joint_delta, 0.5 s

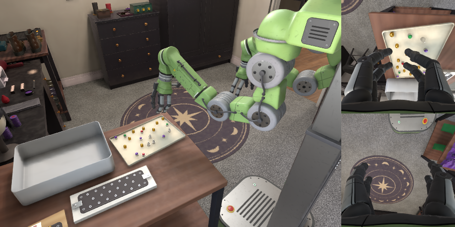R joints -11 -53 92 79 105 164 27, 361 -141 61, 0 0 -100, 0 100 0, 126, tips 18 -74 147, 18 74 147, -18 74 147, -18 -74 147. L joints 9 -8 72 61 93 161 78, 507 324 97, 6 25 -97, -97 23 0, 26, tips 18 21 147, 18 -21 147, -18 -21 147, -18 21 147. Torso joints 623. Base. Camera -209 836 705, 63 -51 -59, -65 -76 -4

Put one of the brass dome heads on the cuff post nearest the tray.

R500492514495496504496500 L537545399511634357602499t500500501i500500500m500500500r500500500 T496 B500500500
